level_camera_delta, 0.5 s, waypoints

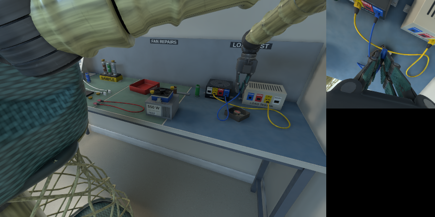R 388 323 751, -2 100 0, 95 1 -31, 13. Base. Camera 1318, -1 50 86, 100 2 0

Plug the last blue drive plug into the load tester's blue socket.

R580576511500513499491 B500500500
